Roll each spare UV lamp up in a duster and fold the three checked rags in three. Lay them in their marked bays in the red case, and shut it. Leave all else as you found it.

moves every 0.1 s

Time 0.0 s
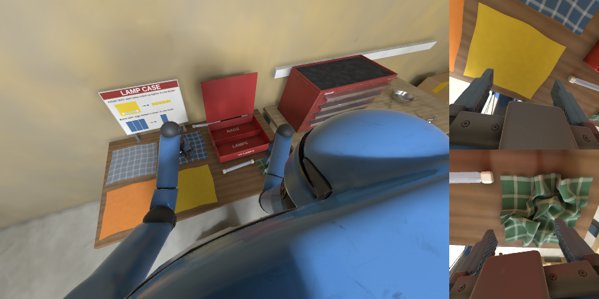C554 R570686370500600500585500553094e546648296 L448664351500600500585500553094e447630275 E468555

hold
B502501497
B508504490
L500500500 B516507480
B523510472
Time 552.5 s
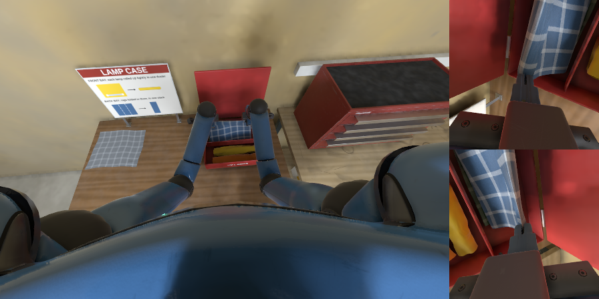C562 R532669387496590543492457590002e547643287 L480669383497590543508543410001e458638284 E494563

R498511513 L498512513498500500500
R498512512499500500500 L498512512
R498513511498500500500 L498513511499500500500
R499513510 L498513511499500500500
R499513510499500500500 L498513510498500500500
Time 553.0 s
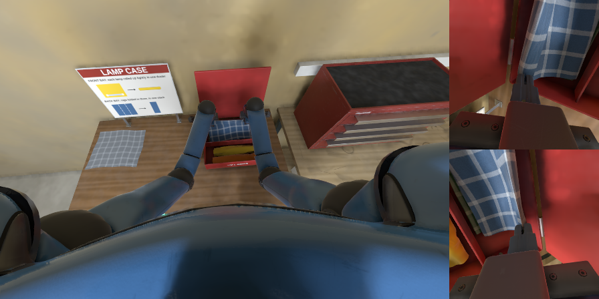C562 R531676394497592540492460591002e546640293 L479676390497592540508540409001e458635290 E494563

R499513509499500500500 L499512509
R499512508498500500500 L499512508499500500500
R499511507 L498512506499500500500
R499510505 L499510505499500500500
R500506502 L500506502
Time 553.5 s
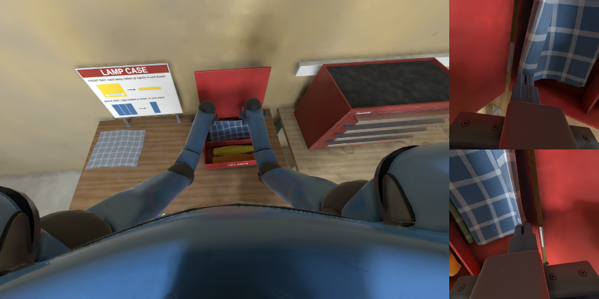C562 R530683398497592538492462592002e545638297 L478683393497593538508538408001e459632294 E494563

L500501500
hold
hold
R501501496496500499500 L501501495497499500500
R502503492493499499500 L502503490493499500500
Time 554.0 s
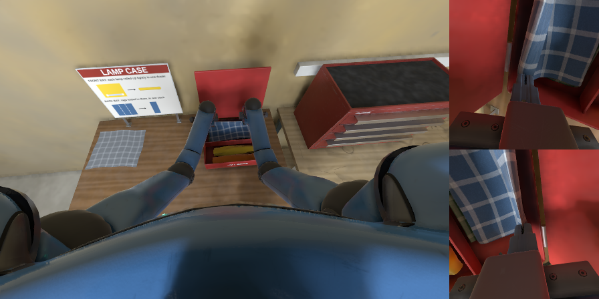C562 R530683397497594535491465593002e545638298 L478683392497594535509535407001e459632295 E494563

R502504490491499499500 L502505488491499499500
R503506488490499499500 L503506487490499499500
R503507487488500499500 L503507485488499499500
R503508485486500499500 L503508484486500499500
R503509485486500498500 L502509486486500499500
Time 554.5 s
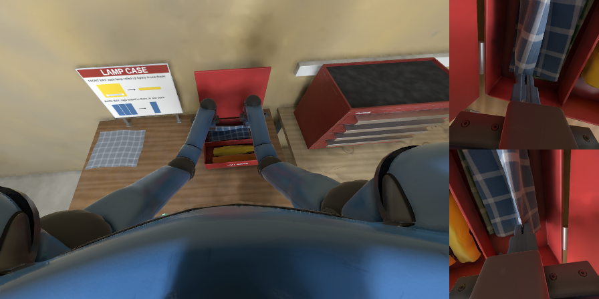C562 R532687390498599514490486599002e545635302 L480687384498599513510513401001e460629299 E494563

R503510486487500498500 L502510486487500498500
R502511488489500499500 L502511488489500499500
R502511489492500499500 L501512489492500499500
R502512490494500499500 L501512490495500499500
R501512492496500500500 L500512492496500500500
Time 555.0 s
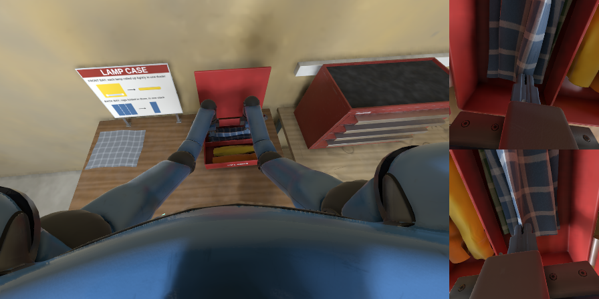C562 R533694384501600497490503599002e544633306 L481694378501600497510497401001e460625303 E494563

R501511494498500500500 L500511494497500500500
R501510496 L500509496
R500506498499500500500 L500506498
R500502499
hold
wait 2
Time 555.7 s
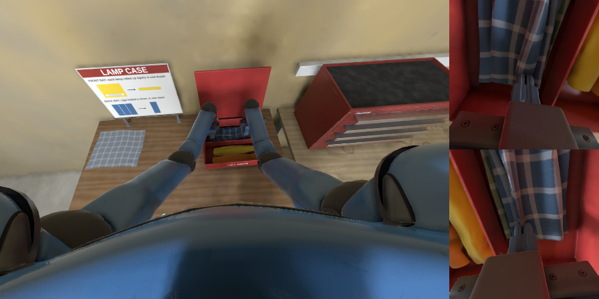C562 R533697382500600495490505599002e544633306 L481698377501600495510495401001e461625303 E494563

R500500500
R500502500 L500502500
R500504500 L500504500
R500504500 L500504500
R500504500 L500504499
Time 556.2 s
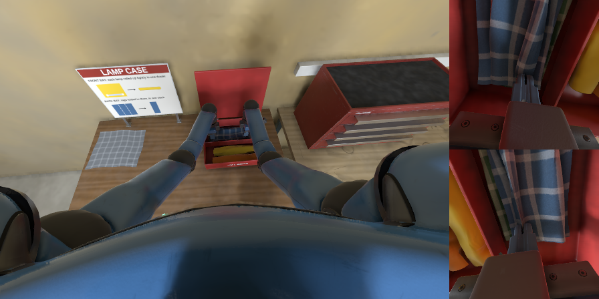C562 R533699382500600495490505599002e544632306 L481699377501600495510495401001e461624304 E494563

R500504500 L499505499
R500505500 L499505500
R500505499 L500504500
R501505499 L500505499
R501505500 L500506499
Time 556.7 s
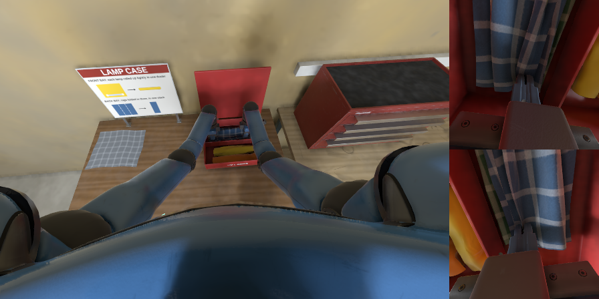C562 R533702382500600495490505599002e544632307 L481702377501600496510495401001e461624305 E494563

R500504500 L499505500
R500502500 L499504500
hold
R500500500 L500500500
hold
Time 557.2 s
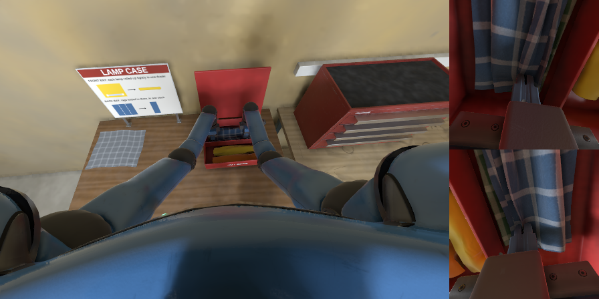C562 R533702382500600495490505599002e544632307 L481702377501600496510496401001e461623305 E494563

L499501500
hold
hold
hold
R501497500 L499497499
R501494501 L499494500499500500500
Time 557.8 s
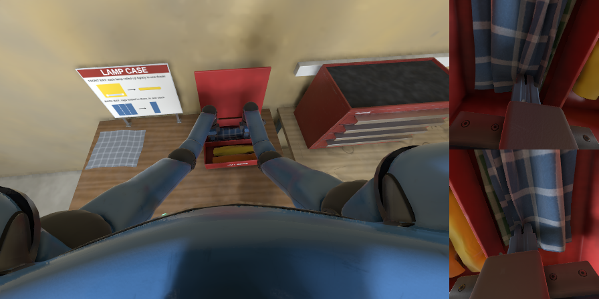C562 R533702382500600495490505599002e544632307 L481702377501600496510495401001e461624305 E494563

R500492501 L499493500
R500491502 L499491501
R500491501 L499491501
R500490502500500499500 L499491502
R500490503 L499491503500501501500
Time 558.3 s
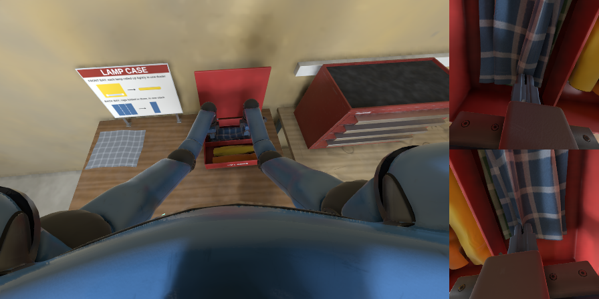C562 R533697383501600495490505599002e544632307 L481698378501600495510495401001e461624305 E494563

R500491504 L499490504
R500492505502501500500 L499491506502501501500
R499492507504501501500 L499492509504501501500
R499495507503501500500 L499495510503501500500
R500499508502502500500 L499499511502501500500
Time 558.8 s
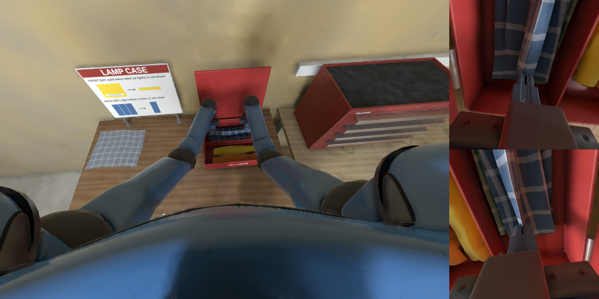C562 R532693386500600499491501600002e544631308 L480693382500600499508499400001e461623306 E494563

R500504508 L499503511501501500500
R500507506500501500500 L499507509500502500500
R500507503 L499507505
R500506500499500500500 L500506500499500500500
R500506496498500500500 L500505496498500500500
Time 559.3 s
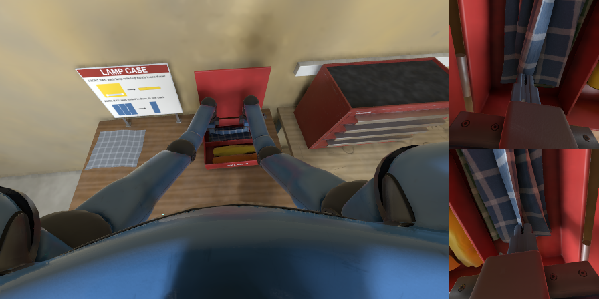C562 R532696389500600499493501600002e544629310 L480697385500600499506499400001e461617311 E494563

R501505493498500499500 L500505493498500500500
R501505492497500499500 L501505492497500500500
R501504492497500500500 L501504492497500500500
R501502495 L500502495
hold
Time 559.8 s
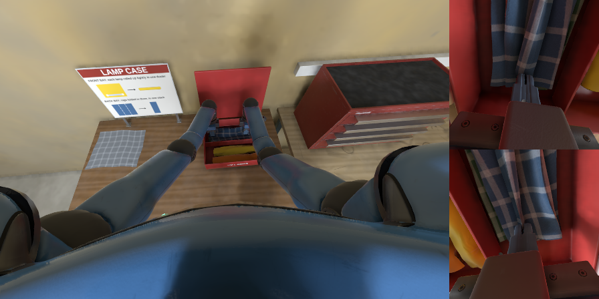C562 R533699385500600495493505600002e544630310 L480699382500600495506495400001e462617311 E494563

hold
hold
hold
R500497502501500500500 L500497501502500500500
R500493503503500500500 L500493503504499501500
R500491504505500500500 L499491503505499501500
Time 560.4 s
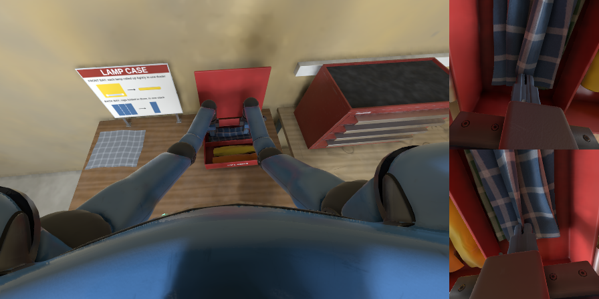C562 R533698386500600497493503600002e544631309 L480698382500600498507498400001e461620308 E494563

R500490504506499500500 L499490504505499501500
R499489505506499500500 L499488505506499501500
R499488506507499500500 L499487505507499501500
R500486507507499501500 L499486506508499500500
R500486507507499501500 L499485506508499500500
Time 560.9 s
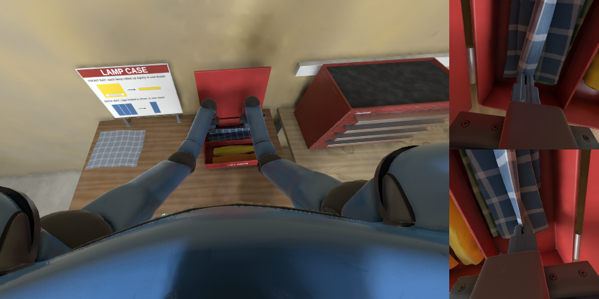C562 R532691389499600510491490599002e545634304 L480691385499599510509510401001e460626302 E494563

R499485508508499500500 L499484507508499501500
R499485507508499500500 L499484508508499502500
R500485507508499501500 L499484508508500501500
R500486508509500501500 L499483509509500501500
R500486508508500501500 L499482510509500501500
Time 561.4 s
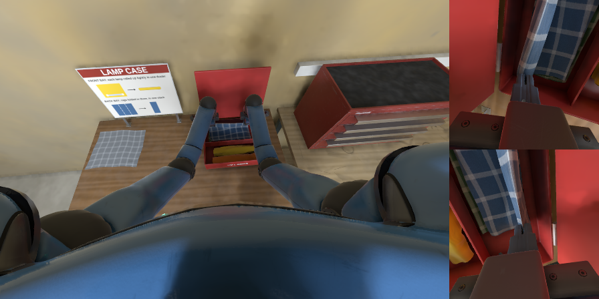C562 R532683394498597525490475596002e545636301 L480682390497597526510526404001e460630298 E494563

R499486508508500500500 L499483509508500501500
R499485508508500500500 L499483508508500501500
R500485507507500501500 L499483507507500501500
R500485506506500501500 L499483506506500501500
R500486505506500500500 L499484506505500501500
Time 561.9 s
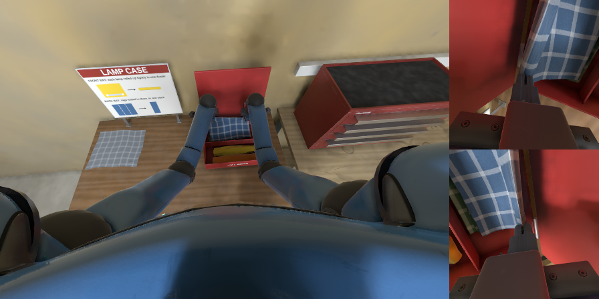C562 R531675398496593538490462592002e545638298 L479672394496592539509539408001e460631296 E494563

R500487505505500500500 L499486505504500500500
R500489504504500501500 L499488504503500500500
R500493502 L499493502
R500498500501500500500
hold
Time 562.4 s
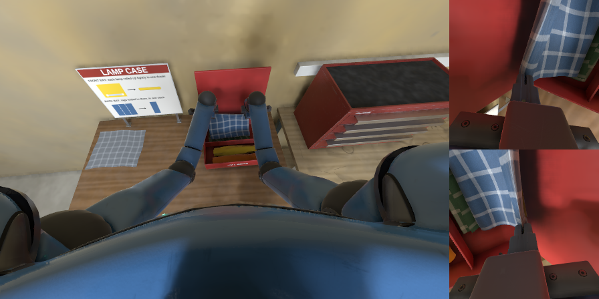C562 R531670400495590543491457590002e546638298 L479667396496590543509543410001e460631296 E494563

hold
hold
hold
hold
hold
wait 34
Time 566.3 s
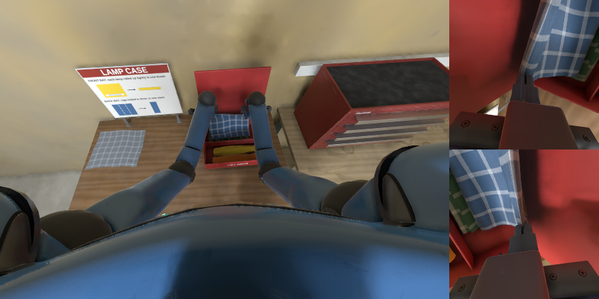C562 R531671399495590543491456590002e546638298 L479667396496590543509543410001e460631296 E494563

R500496496 L500497495
R501493492 L500495491
R501492489 L500494488501500501500
R501491487501500500500 L500492487
R501491485 L500492484
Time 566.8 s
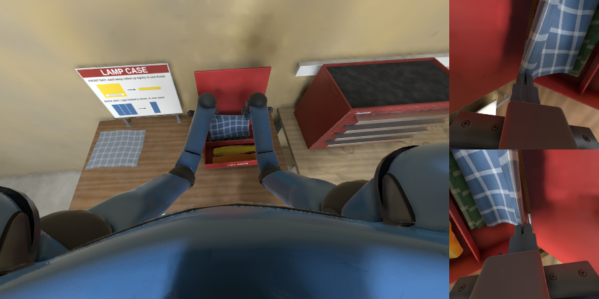C562 R532667394495590544491456589002e546640294 L479664391495590544509544411001e460634292 E494563

R501491484 L501492483
R501493482501501499500 L501494482501500500500
R502494482 L501494482
R502495482501500500500 L501496481
R502496482 L502496482
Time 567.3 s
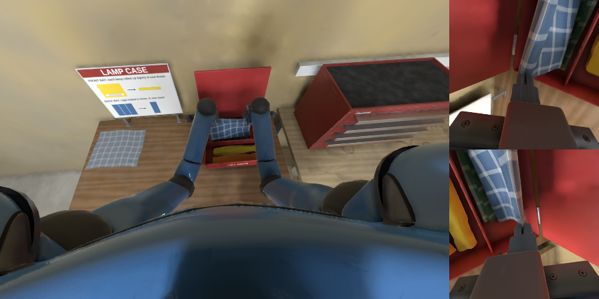C562 R532663385496589546491454588002e547643287 L480661380495589545509545411001e459638285 E494563

R502498481 L502497482501500500500
R502499482 L502498482
R502498484501500500500 L501498483
R502498485 L501499485
R502500486 L501499487501499501500
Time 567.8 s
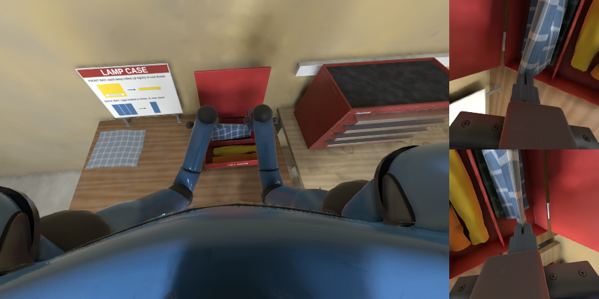C562 R533662375496589546491453588002e548646278 L481660371495589546509546412001e458642277 E494563

R501500489 L501499489
R501500494 L500500494500500500500
hold
hold
hold
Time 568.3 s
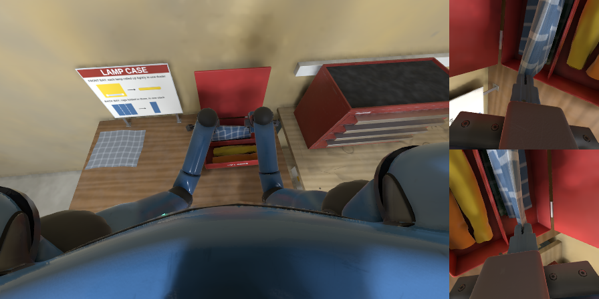C562 R533663373496589546491454588002e548647275 L481660369495589546509546412001e457643275 E494563

L500499500
hold
hold
hold
hold
hold
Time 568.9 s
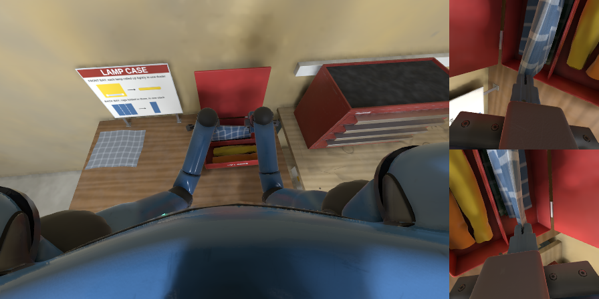C562 R533663373496589546491454588002e548646276 L481660369495589546509546412001e457642275 E494563

hold
hold
hold
R500501503 L500502503
R500504507 L499505507
R500506510 L499507510499500500500
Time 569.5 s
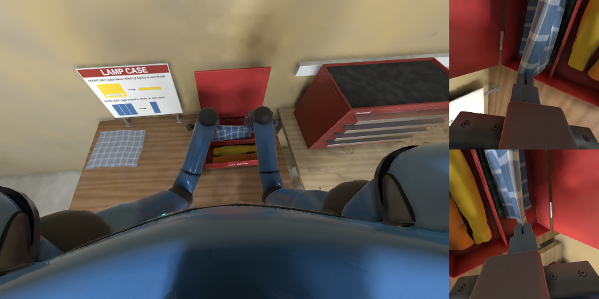C562 R533663375496589546491454588002e548646277 L481661371495589546509546412001e457642276 E494563

R499507511499500500500 L499508511
R499508512 L499509512499500500500
R499508513499500500500 L499510512499500500500
R499509513499500500500 L498511512499500500500
R499510513499500500500 L498511513499500500500
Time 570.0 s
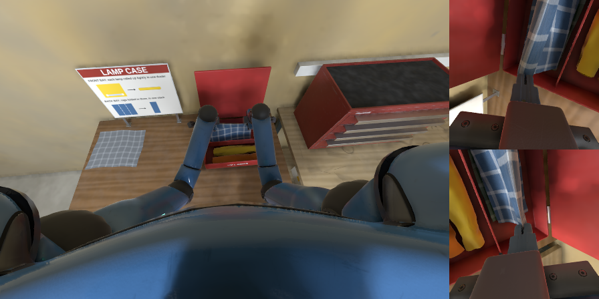C562 R533668381496590544491456589002e548645282 L481667377495590544509544411001e458640280 E494563

R499510514499500499500 L498512514498500500500
R499511514498500499500 L499513513
R499512514498500500500 L499513514499500500500
R499512513 L498513513498500500500
R499511513499500500500 L498512513
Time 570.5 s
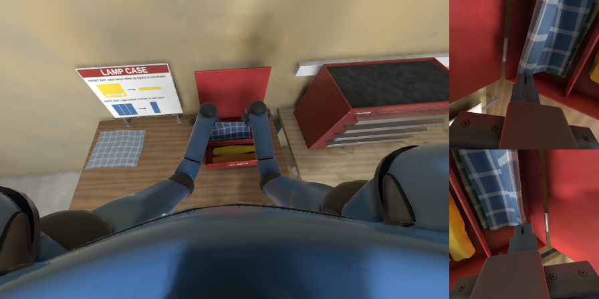C562 R532675389496591541491459591002e547642289 L480674385496591540509540409001e459637287 E494563

R499511512498500499500 L498512512499500500500
R499511512 L498512512499500500500
R499511511499500500500 L499512511499500500500
R499510510499500500500 L499511510499500500500
R500509509499500500500 L499510508499500500500
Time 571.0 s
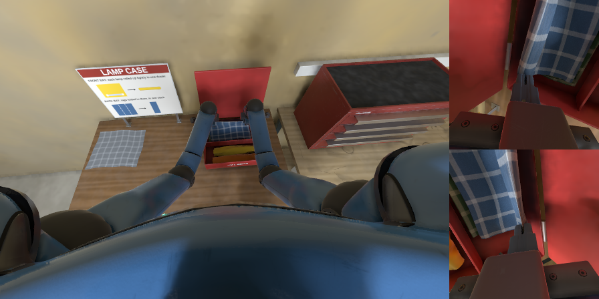C562 R531681396496592538490462592002e546639295 L479681392496592538509538408001e459633293 E494563

R500508508499500500500 L499508507499500500500
R500507506 L499507506
hold
R500500500
hold
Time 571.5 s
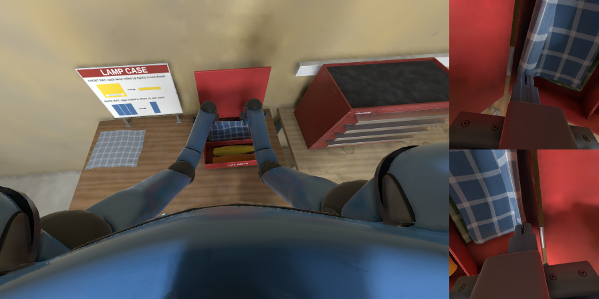C562 R531684398496593537490463592002e545638298 L479684394496593537509537408001e460631295 E494563

hold
R501502495496500499500 L501503495495500500500
R503505489491500499500 L502507490491500499500
R503508486488500499500 L502509486488500499500
R503510484486500498500 L502510485486500499500
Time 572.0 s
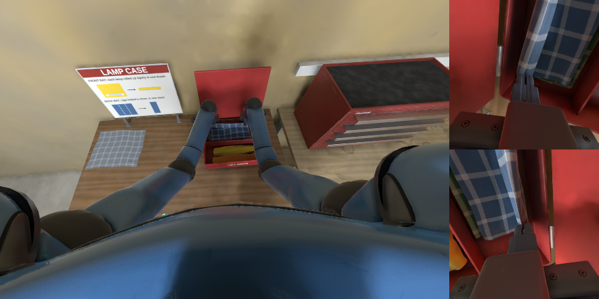C562 R532686394497596527490473596002e545637300 L480687390497596526509526404001e460629298 E494563

R503510484485500498500 L502511485485500499500
R503510485485500498500 L502512485485500498500
R502510488487500499500 L502510487487500499500
R501509490489500499500 L501507491490500499500
R501504494 L500504495494500499500
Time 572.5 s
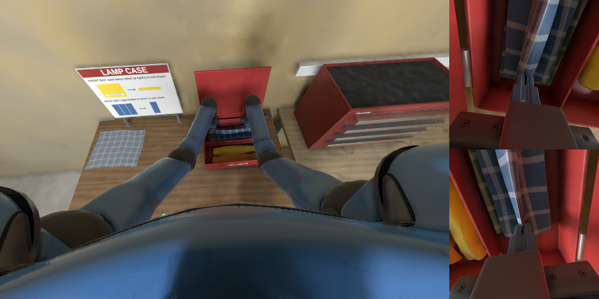C562 R533692387500600501489499599002e544632307 L481693383500600501510501400001e461622306 E494563

hold
hold
L500499499
R500500500499500500500 L500500499
R501503498 L500502497499500500500
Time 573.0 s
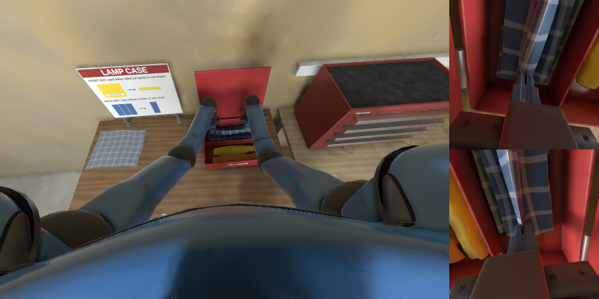C562 R533692387500600500489500599002e544632308 L481693383500600500510500400001e461622307 E494563

R501506496498500499500 L501505494498500500500
R501508494497500499500 L501507493497500500500
R501508494497500500500 L501508492497500500500
R501510494498500500500 L501509494498500500500
R501510495 L500510495498500500500
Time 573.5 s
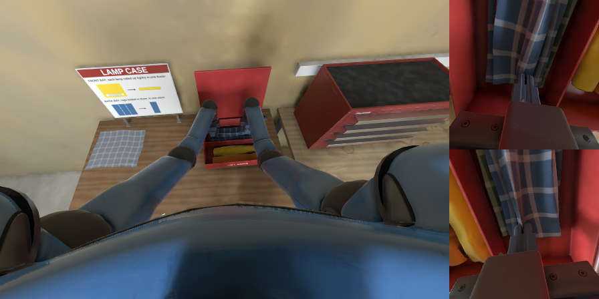C562 R534697384501600496489504599002e544632307 L481697379500600495510495401001e461622307 E494563

R501509497499500500500 L500508497
R501507499 L500507498
R500504499 L500504499
R500501499
hold
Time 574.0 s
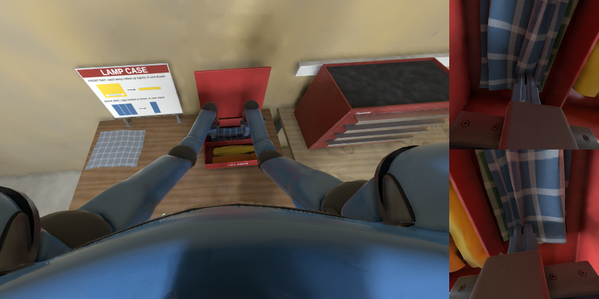C562 R534700383501600495489505599002e545632307 L482700379500600494510494401001e462621307 E494563

hold
R501500498500500500510 L500501498500500500510
R501501497500500500514 L500501496500500500514
R501501496 L500501495
R500500495500500499517 L500501495500500501520
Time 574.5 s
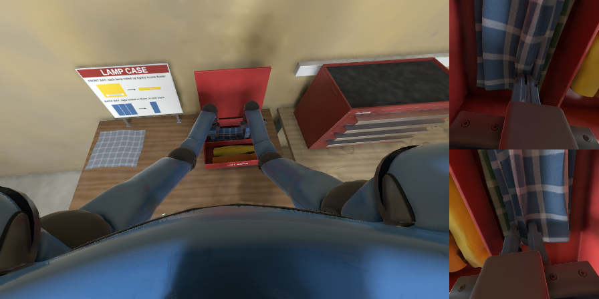C562 R534701382501600495489505599022e545633306 L482701377500600495510495401009e461623305 E494563

R500500495 L500500496
R500500496499500500506 L500500496500500500512
R500500497 L501500497
R500499498 L501500497
R500500498
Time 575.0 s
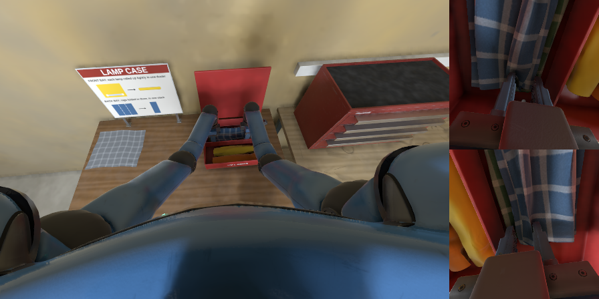C562 R534701380501600494490506599028e545634304 L482701375500600495510495401028e461625303 E494563

hold
hold
R500499500
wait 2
R500493500501500500500 L500493500
R500486501 L500486501501500500500
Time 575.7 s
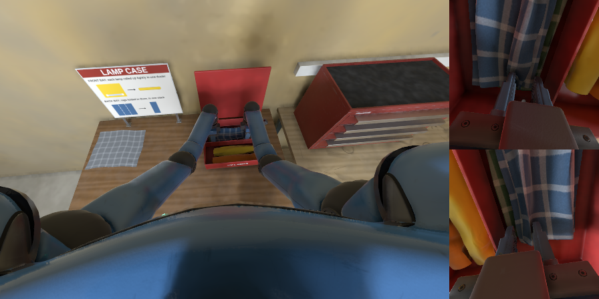C562 R534698380501600495490505599028e545634304 L482699375500600495510495401028e461625303 E494563

R500482501502500500500 L500481501502500500500
R500479501503500500500 L500479500503500500500
R500477500505500501500 L500477500505500501500
R500475501507500501500 L500476500507500501500
R500476501508500501500 L500476500507500501500
